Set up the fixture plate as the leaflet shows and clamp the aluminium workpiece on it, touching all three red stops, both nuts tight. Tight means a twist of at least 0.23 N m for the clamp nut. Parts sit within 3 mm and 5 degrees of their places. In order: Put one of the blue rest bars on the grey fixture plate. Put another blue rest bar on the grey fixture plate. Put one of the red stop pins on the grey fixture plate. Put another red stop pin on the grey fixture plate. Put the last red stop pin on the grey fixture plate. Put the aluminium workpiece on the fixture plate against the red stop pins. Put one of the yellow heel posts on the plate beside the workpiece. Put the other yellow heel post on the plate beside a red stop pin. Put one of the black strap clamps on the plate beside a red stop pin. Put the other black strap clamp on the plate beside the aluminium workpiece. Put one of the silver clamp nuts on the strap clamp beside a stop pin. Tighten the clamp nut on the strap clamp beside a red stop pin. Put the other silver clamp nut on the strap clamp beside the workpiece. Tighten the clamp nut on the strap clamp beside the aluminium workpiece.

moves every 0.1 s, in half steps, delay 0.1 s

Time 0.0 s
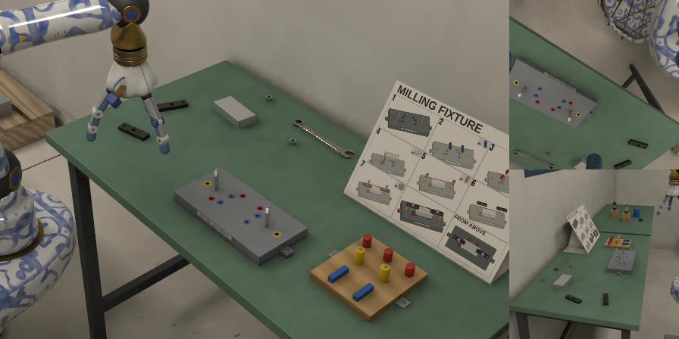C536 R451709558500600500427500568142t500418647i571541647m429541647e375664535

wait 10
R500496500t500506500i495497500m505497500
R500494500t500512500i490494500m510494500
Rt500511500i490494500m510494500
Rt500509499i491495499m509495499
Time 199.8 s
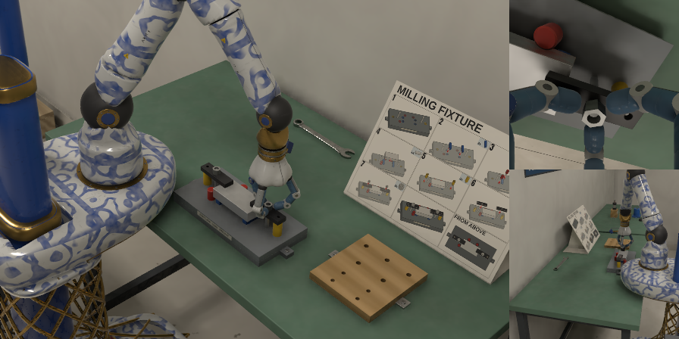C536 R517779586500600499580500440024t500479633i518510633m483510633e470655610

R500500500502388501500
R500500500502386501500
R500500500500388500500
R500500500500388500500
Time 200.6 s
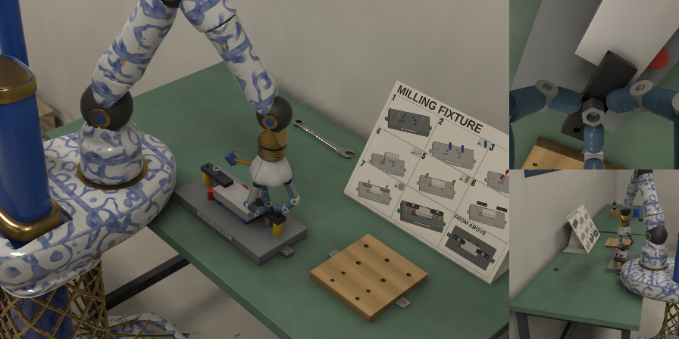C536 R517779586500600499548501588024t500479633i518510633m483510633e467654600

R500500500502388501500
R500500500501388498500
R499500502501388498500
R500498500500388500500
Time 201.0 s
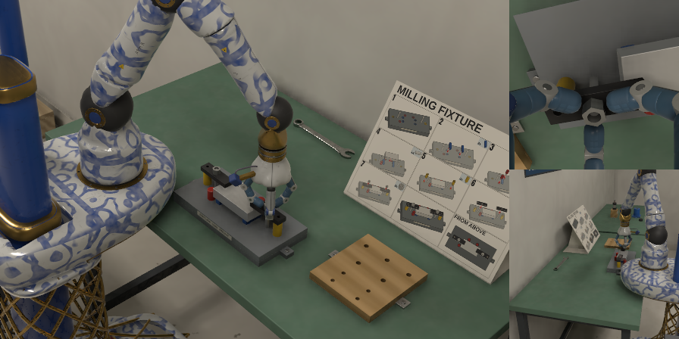C536 R517779587500600500466500594024t500479633i518510633m483510633e466654595

R500498500500396500500
R500500500500432500500
hold
hold
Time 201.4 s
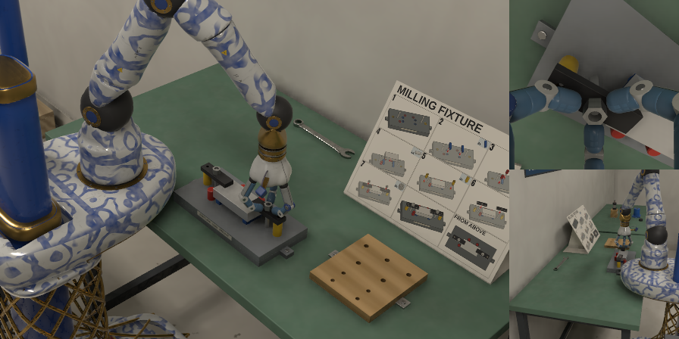C536 R517779587500600500425500566024t500479633i518510633m483510633e465654592

hold
R498500499500506500500t500503500i497499500m503499500
R498500499500508500500t500505500i495498500m504497500
R500500500500506500500t500505500i495497500m504497500
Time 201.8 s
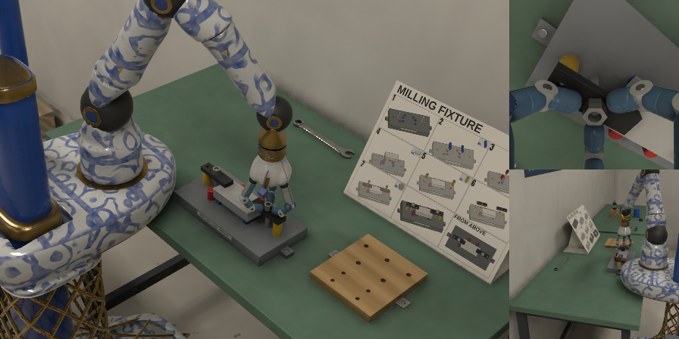C536 R517779586500600500427500568020t500482633i516509633m485509633e465654592

R500500500500512500500t500500499i499499499m501499499
R500500500500550500500t500502498i496498497m504498497
R500500500500592500500t500504498i494496496m506497496
R500500500500612500500i495497497
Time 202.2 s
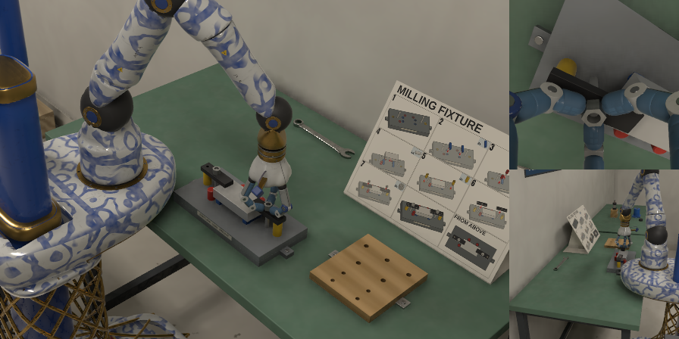C536 R517779586500600500447500585015t500484631i513508632m487508632e466654594

R500498500500618500500i494497497
R500498500500618500500t500504498i494497496m506496496
R500500500500618500500t500505497i493497495m507496495
R500500500499618502500i492496495m508495495
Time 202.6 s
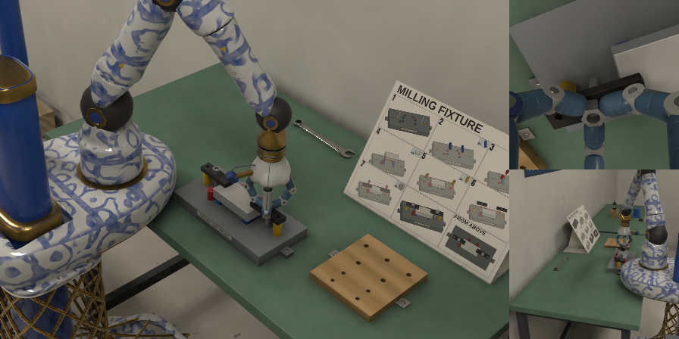C536 R517779586500600500542500591013t500485632i512507632m488507632e467654599

R500498500499618502500
R500498500500618500500i493496495
R500498500500616500500
R500500500500616500500
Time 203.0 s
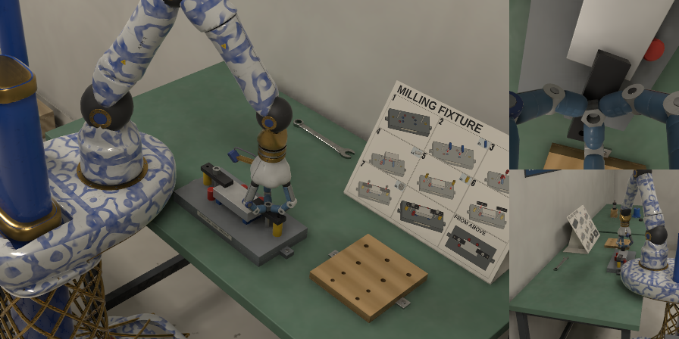C536 R517779586500600500597500524012t500485632i512507632m488507632e469654605

R500500500500618500500
R500498500500620500500
R500498500499616502500
R500500500499616502500
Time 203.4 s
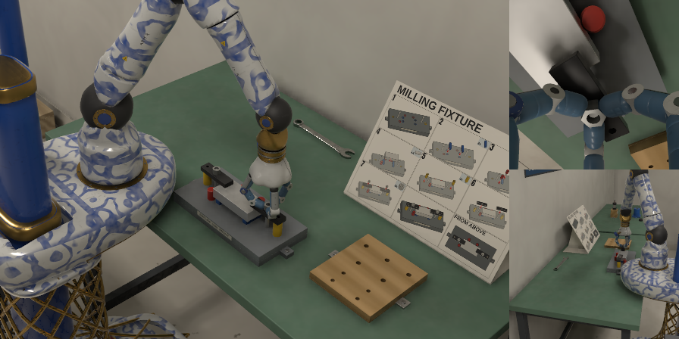C536 R517779586500600500586500449012t500485632i512507632m488507632e470655610

R499500502500616500500i494497496m507496495
R499500502498618499500t500504497
R500500500498616499500
R500500500500618500500
